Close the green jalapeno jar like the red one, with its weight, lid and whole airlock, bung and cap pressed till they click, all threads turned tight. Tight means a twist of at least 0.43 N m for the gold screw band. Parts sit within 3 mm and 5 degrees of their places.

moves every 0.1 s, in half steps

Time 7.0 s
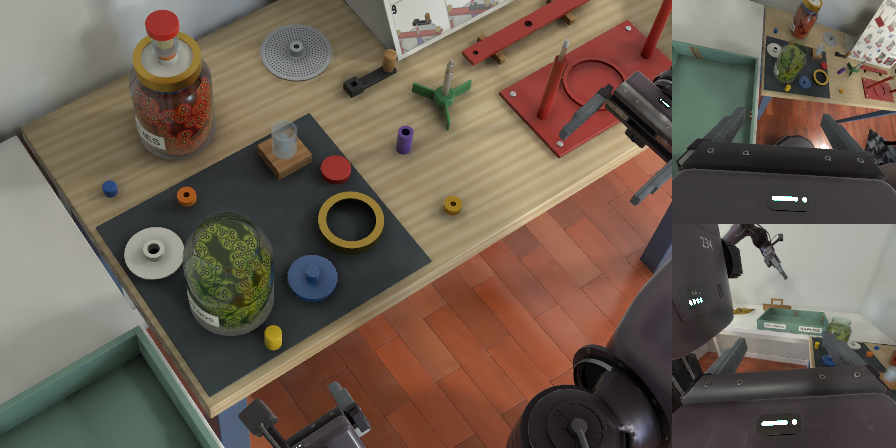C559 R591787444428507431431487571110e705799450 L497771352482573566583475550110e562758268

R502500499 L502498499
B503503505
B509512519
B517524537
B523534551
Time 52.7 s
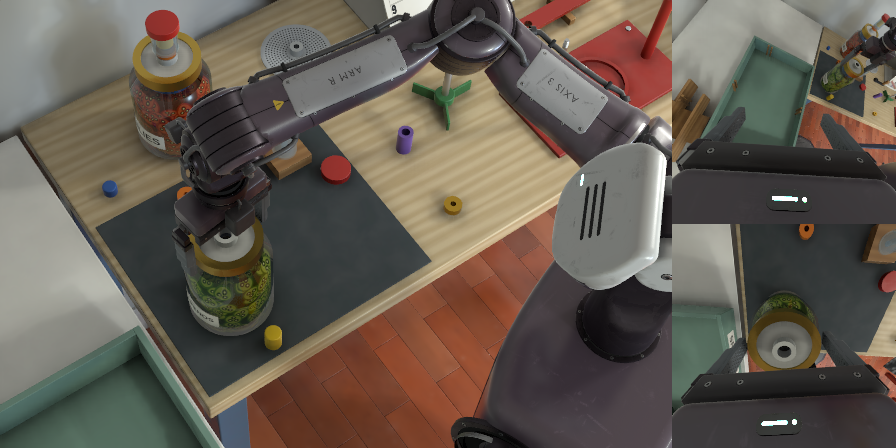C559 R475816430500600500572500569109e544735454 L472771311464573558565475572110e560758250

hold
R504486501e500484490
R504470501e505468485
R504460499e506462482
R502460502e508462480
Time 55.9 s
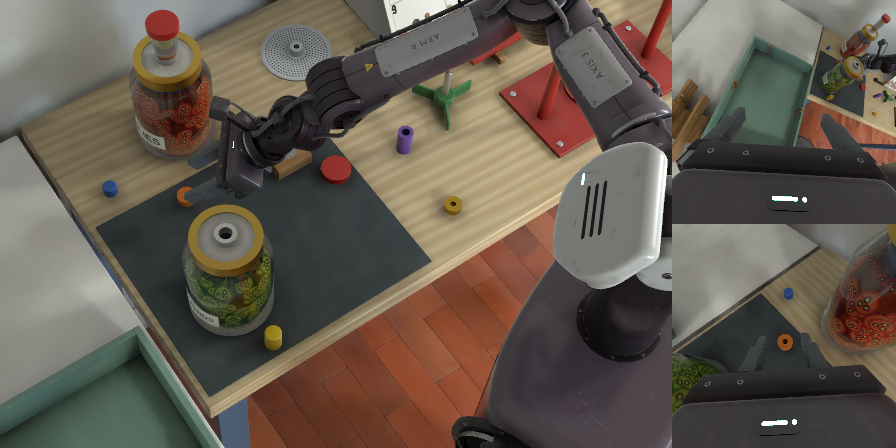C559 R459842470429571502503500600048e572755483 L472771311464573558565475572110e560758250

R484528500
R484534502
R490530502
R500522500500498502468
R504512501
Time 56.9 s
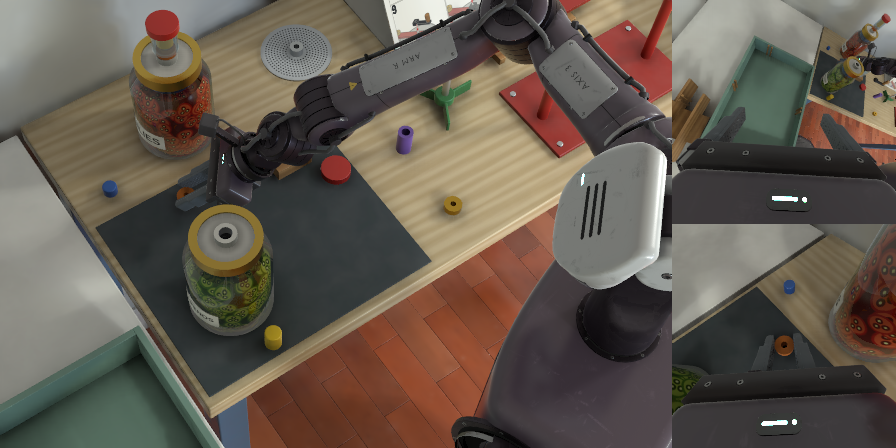C559 R455851470429571501502500600027e567761480 L472771311464573558565475572110e560758250

R502498502
hold
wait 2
R502490500
R504480501
R509472504
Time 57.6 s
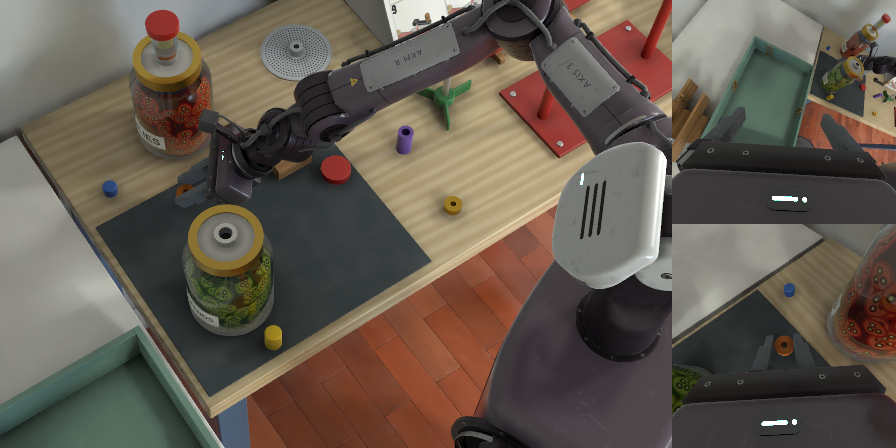C559 R455849470429571501502500600026e568760481 L472771311464573558565475572110e560758250

R517468504500502500500
R531456499
R541438493500502500500
R551428482500504500500
R555422471e550456513
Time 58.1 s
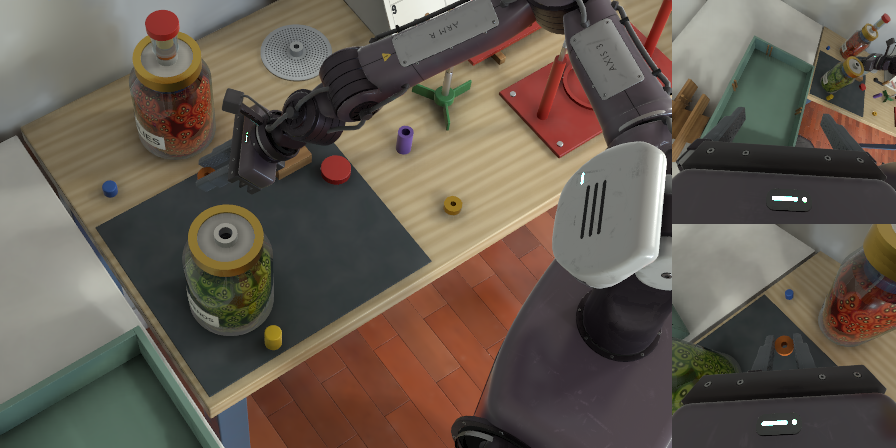C559 R465833468429570503504500600026e578752485 L472771311464573558565475572110e560758250

R553422462500502500500e543454507
R550424456500504500500
R549426452
R546426449500504500500
R545428443
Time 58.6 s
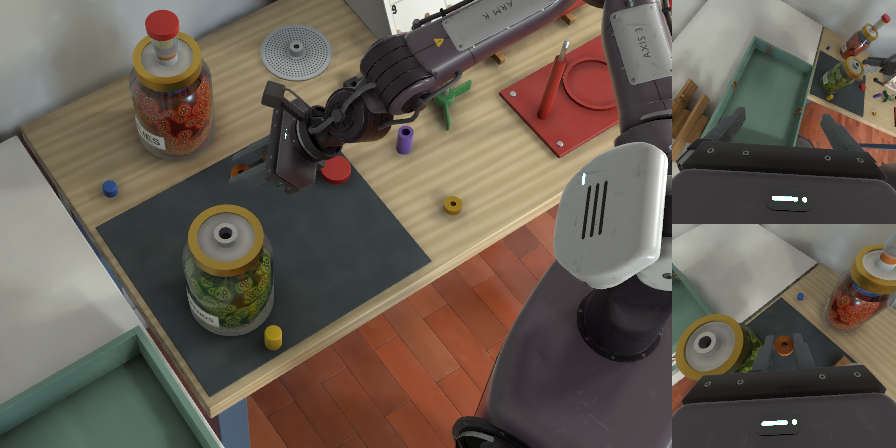C559 R478812455429570505508500600026e590741486 L472771311464573558565475572110e560758250

R541432438500504498500
R536438431500504498500e493456485
R529444426500504500500e479452478
R516462425e459458474
R503480430500502500500e446466471
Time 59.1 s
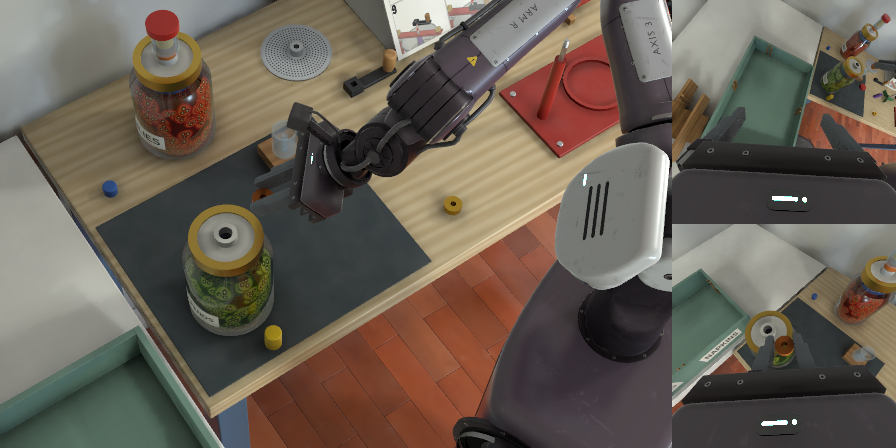C559 R485798435429570507510500599026e587730482 L472771311464573558565475572110e560758249

R493496448
R489506470500502500500
R495506487
R501502496498500500500
hold
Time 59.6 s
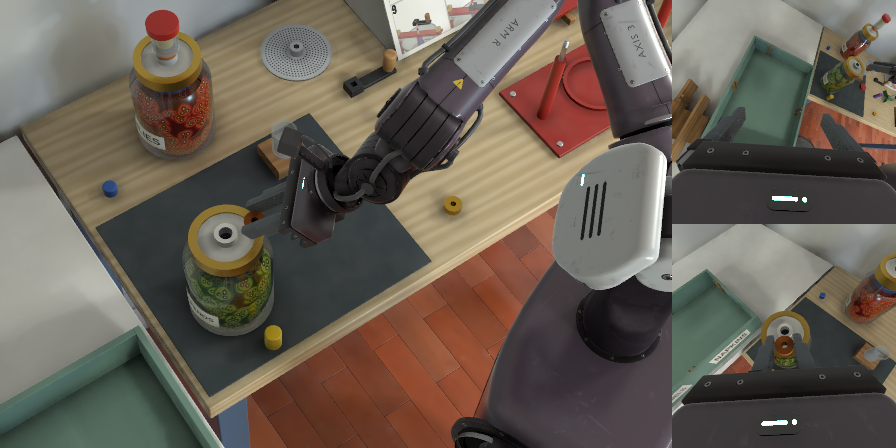C559 R483799429429570508512500599026e578727478 L472771311464573558565475572110e560758250

hold
hold
hold
hold
hold
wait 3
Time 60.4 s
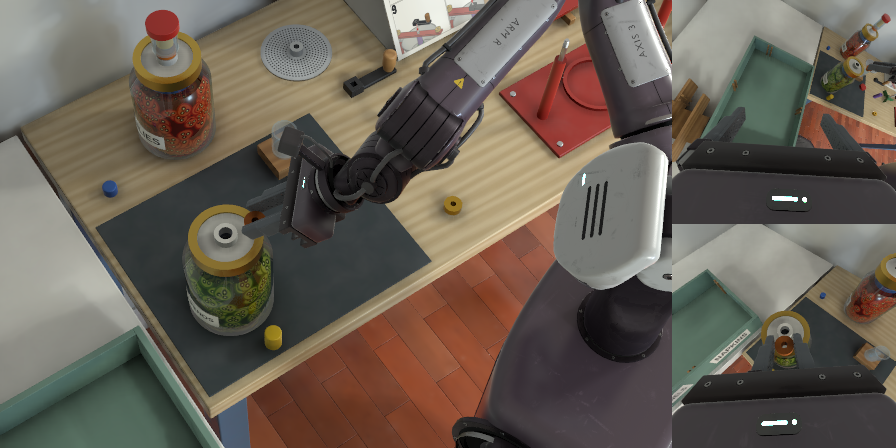C559 R483799429429570508512501599026e578727478 L472771311464573558565475572110e560758250

hold
R490500502
R478502503
R468506505
R466508505
R473510506
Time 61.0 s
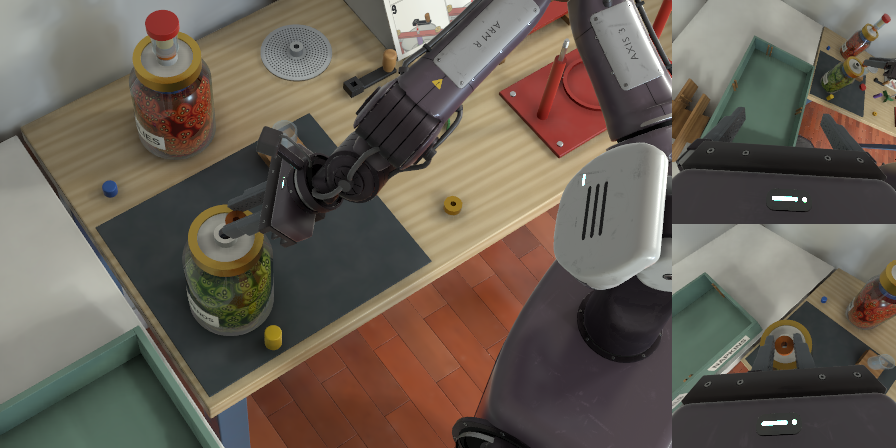C559 R476801430430571508512500599026e574728477 L472771311464573558565475572110e560758250

R484512503
R494512501
R500510502
R502508502
R504506501
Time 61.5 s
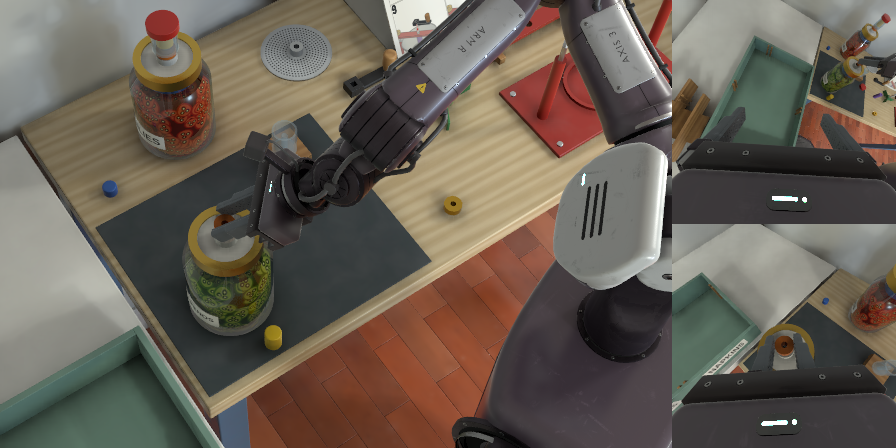C559 R473804430429570508512501599026e571730476 L472771311464573558565475572110e560758250

R504506499502500500500
R502506500
hold
hold
hold
R504516501500500498500
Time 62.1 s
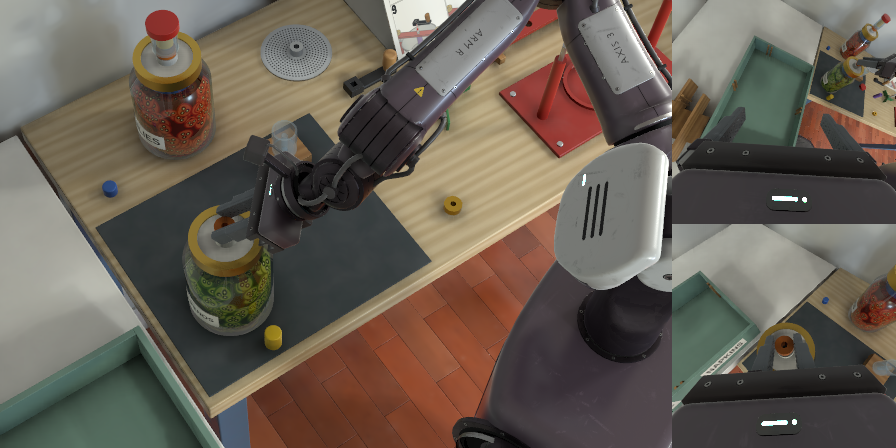C559 R473805430429570509512500599026e571731476 L472771311464573558565475572110e560758250

R504530501499500496500
R504536501498500492500e487506495
R504544501498500490500
R504546501499498488500
R504544501
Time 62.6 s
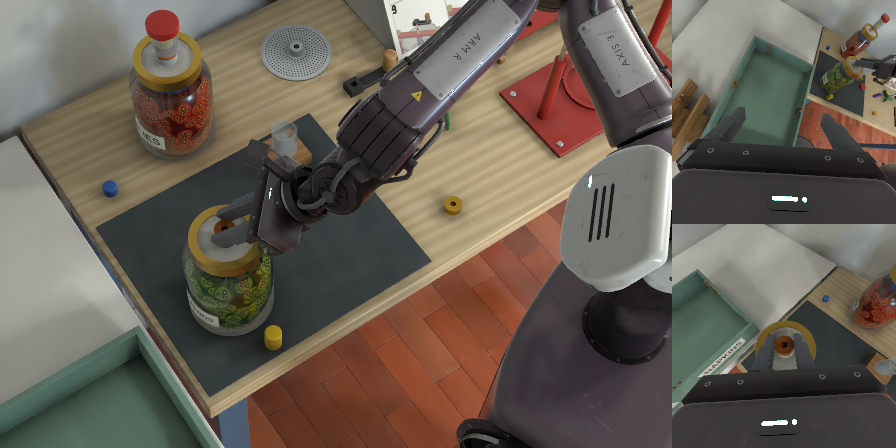C559 R473807430430571509512500599027e569731476 L473771311463573558565475572110e559758249

hold
R506540501498500490500
R504526501498500492500
R504512501499500496500
R504500501500500498500
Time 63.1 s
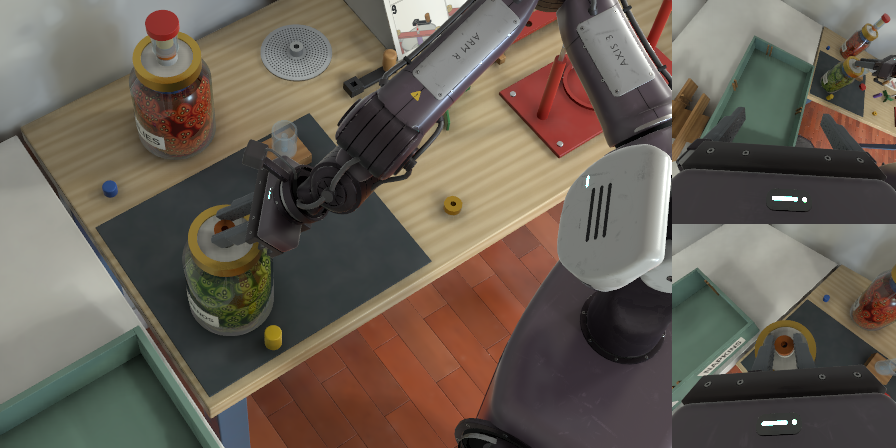C559 R473808430430571508512500599026e570731476 L472771311464573558565475572110e559758249

R504490499500500500500
R504488499500500502500
hold
hold
hold
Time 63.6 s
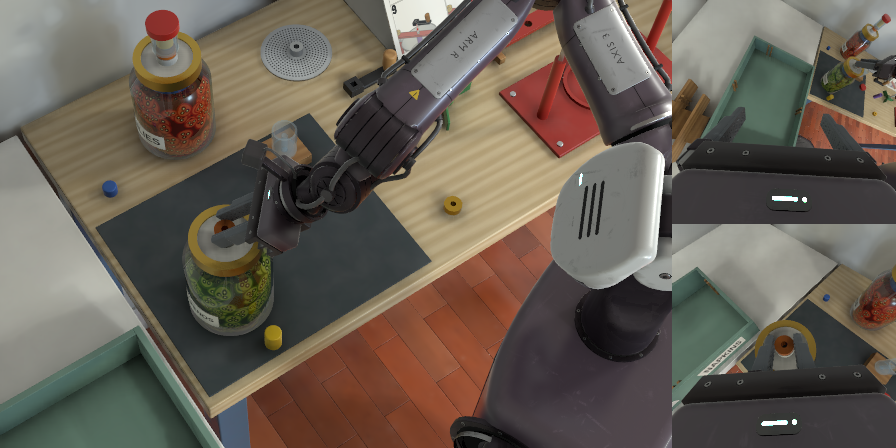C559 R473808430430571508512500599026e570731476 L472771311464573558565475572110e560758250

R504492499500500502516
R502496500
hold
hold
R506498501
hold
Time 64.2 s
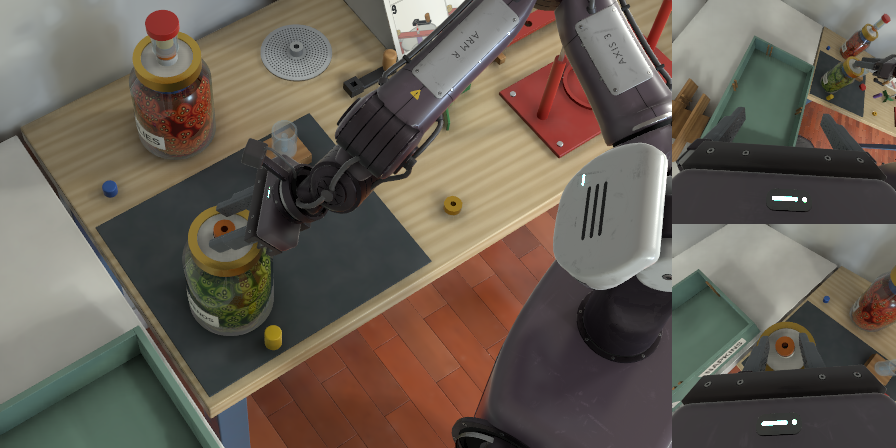C559 R473807430430571508512500599042e570731476 L472771311464573558565475572110e560758250

hold
hold
hold
hold
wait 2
R506488501
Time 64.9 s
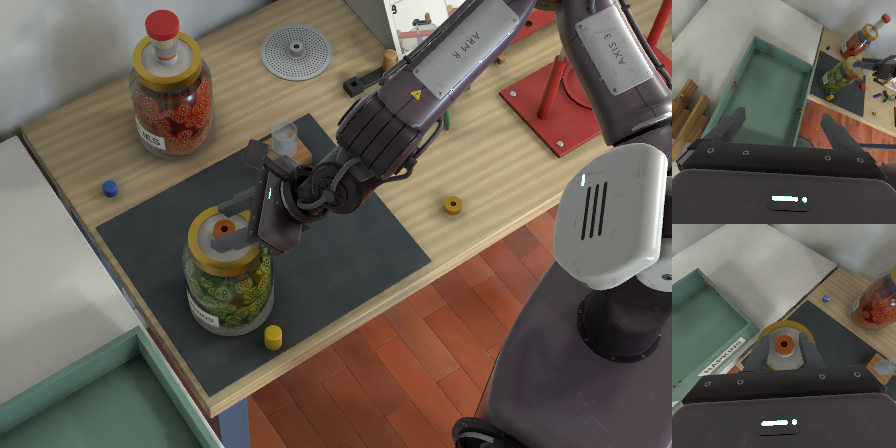C559 R473807430430571508512500599042e570731476 L472771311464573558565475572110e560758250

R512476499
R517466502
R518464508500500502518
R523476530
R529494555e555506525
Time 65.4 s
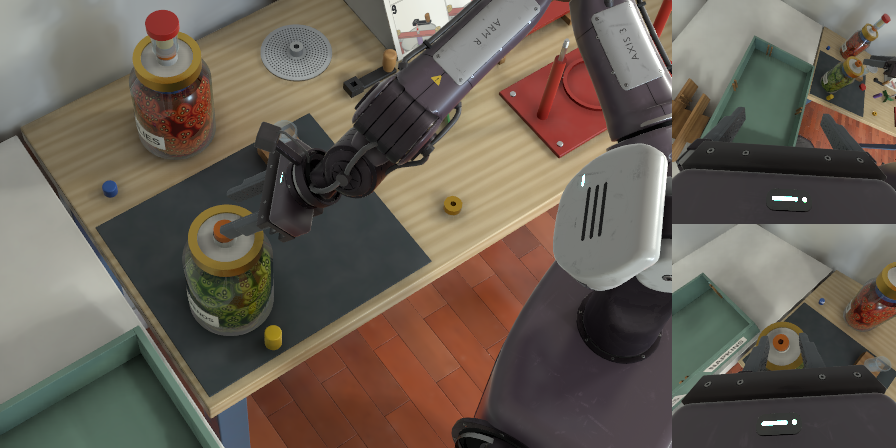C559 R477800433429570509512499599042e577729478 L472771311464573558565475572110e560758250

R531512575
R532524587498502500500
R531534593498508500500
R531540593500516500500
R529542592500522500500e538526512
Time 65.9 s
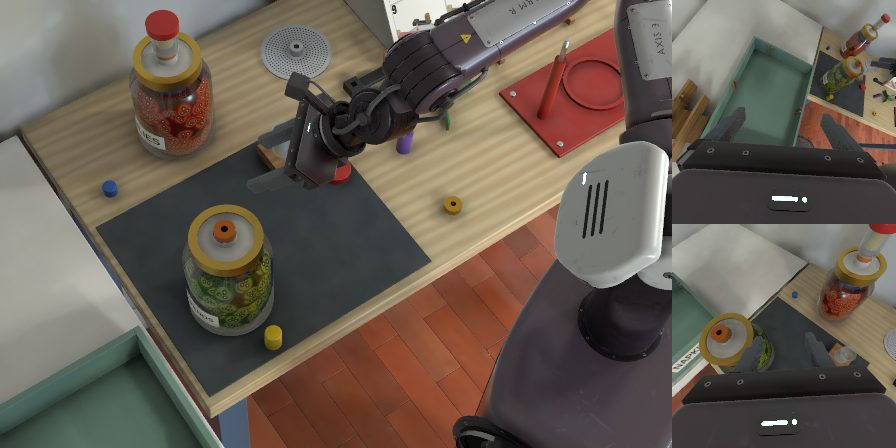C559 R485807457430570513518500598060e595738486 L472771311464573558565475572110e560758250

R526546590500526500500e528520508
R526548589500528500500
R526550589500528500500
R525554585502528500500
R525554574502524500500
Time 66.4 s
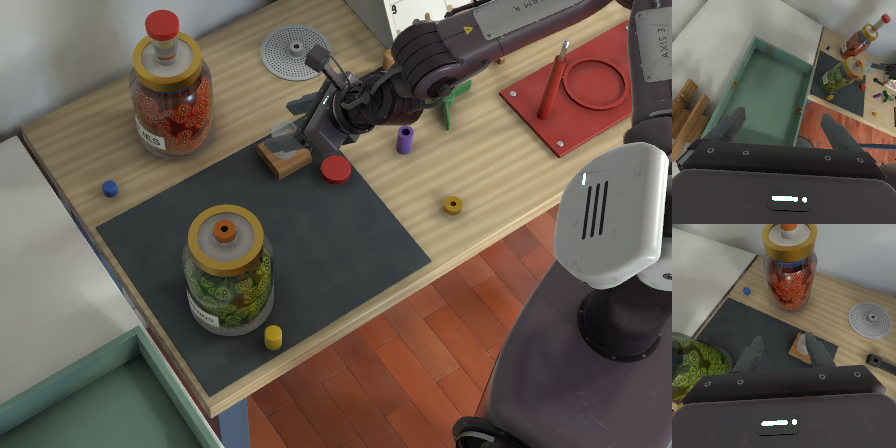C559 R492822482436571530543500590060e602745489 L472771311464573558565475572110e560758250

R518544551500518500500
R511530530500512500500e501526504
R507516515500506500500
hold
hold
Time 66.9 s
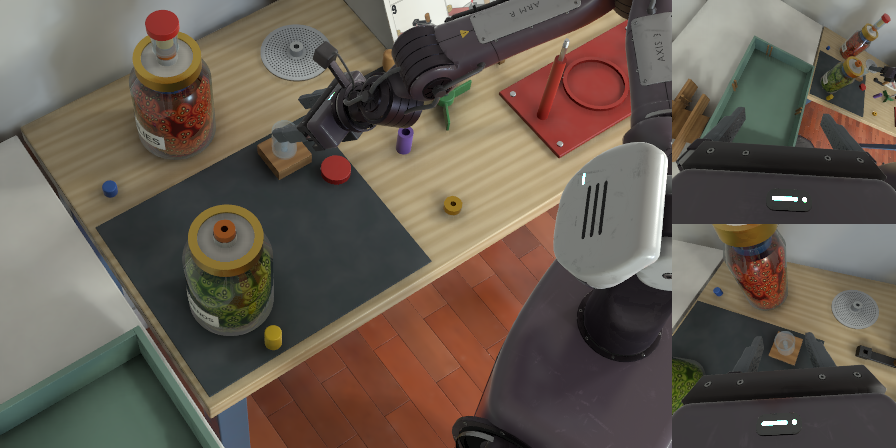C559 R494829490439571536551500586060e603750489 L472771311464573558565475572110e560758250

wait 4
R500500500
hold
hold
hold
R497506503500502500500
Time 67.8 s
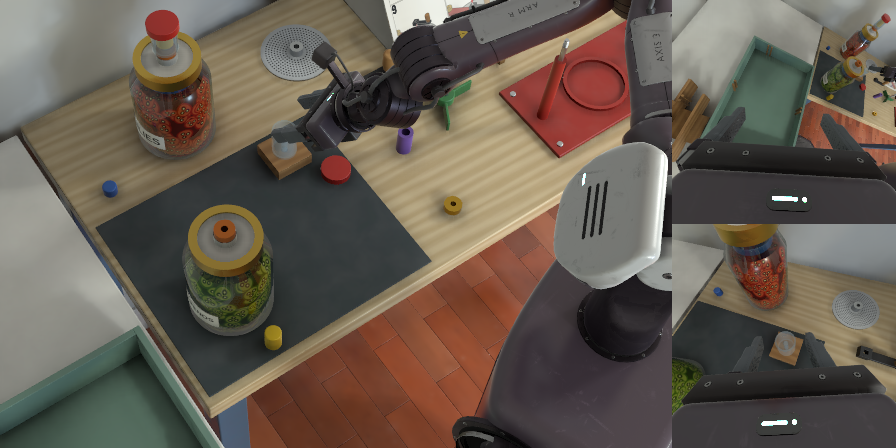C559 R494830490440571536552500586060e602750489 L472771311464573558565475572110e560758249

R489516507
R486528509
R486534509
R493540506
R500540502
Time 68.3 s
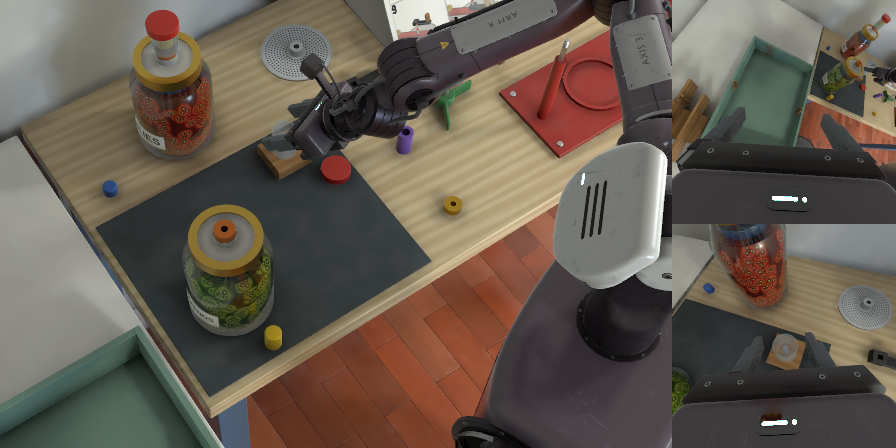C559 R490839492440571537552500585060e597753489 L472771311464573558565475572110e560758250

R502532500500500502500
R502524498500500502474
R502514500
hold
R502500500
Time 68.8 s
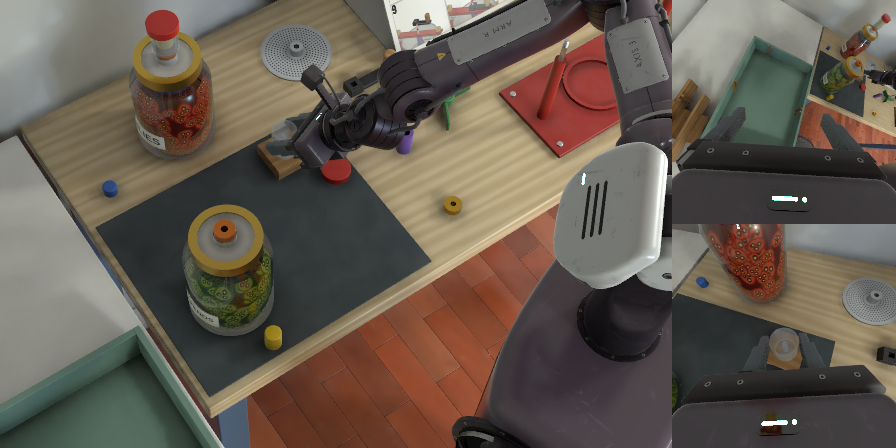C559 R490844492440571537552500585042e595755489 L472771311464573558565475572110e560758250

hold
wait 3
R504486499
R504474499
R500464500
R502462498500498500500
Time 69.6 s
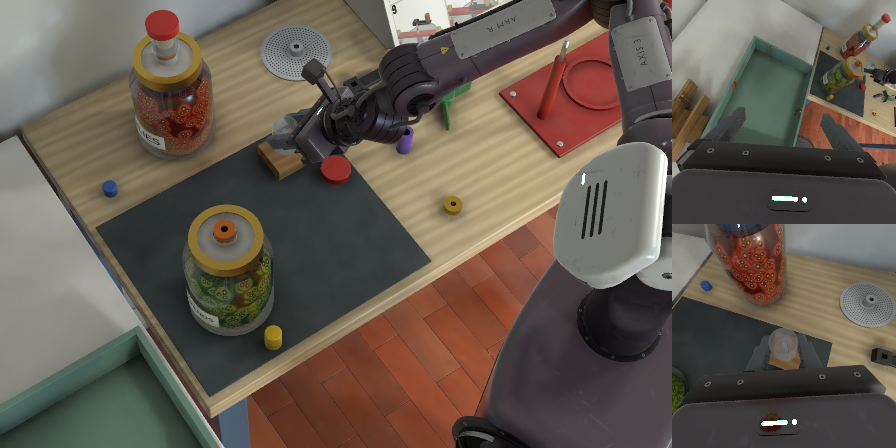C559 R490840492440571537552500585037e597754489 L472771311464573558565475572110e560758250

R499458486500492500500e508478498
R495452470500486500500
R493440450500478500500
R492430436500474500500
R490426428500472500500
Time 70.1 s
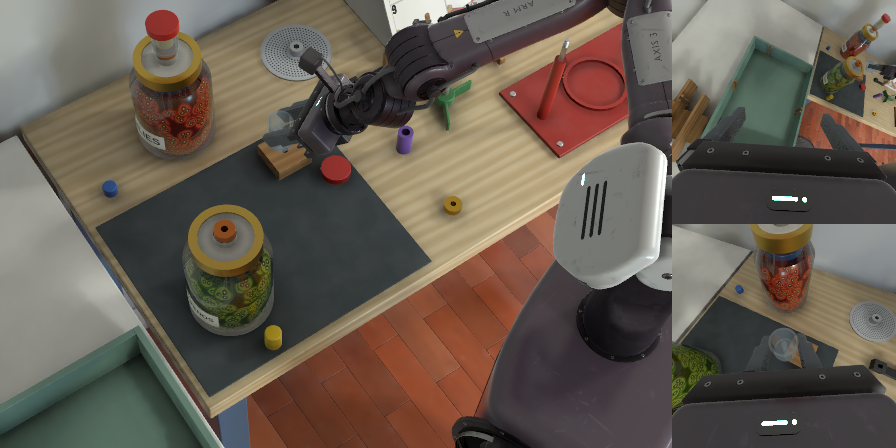C559 R489827484435571528540500592037e601748489 L472771311464573558565475572110e560758250

R490428426500470500500
R489430425500470500500
R489432425500470500500e494468493
R491434422500470500500e490466492
R490434418500472500500e486470493
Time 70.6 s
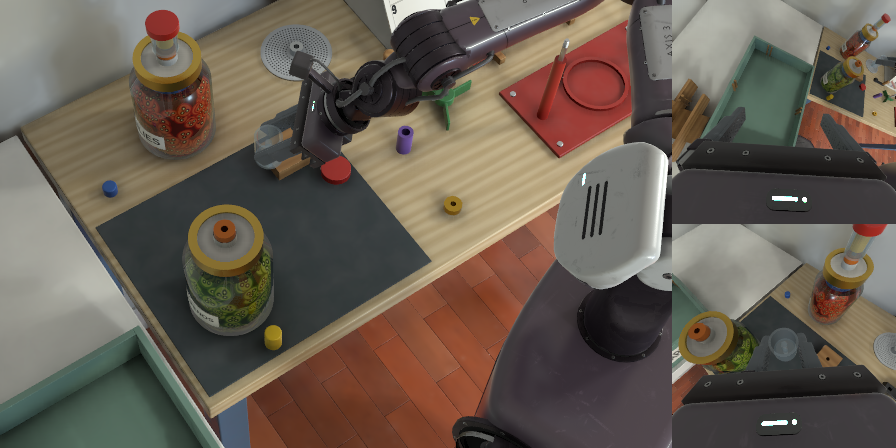C559 R485805461430571507510500600037e601740487 L472771311464573558565475572110e560758250

R490438416498472500500e482472492
R491444414498470500500e477472489
R492450416500472500500
R490460420500474500500
R494476438500480502500
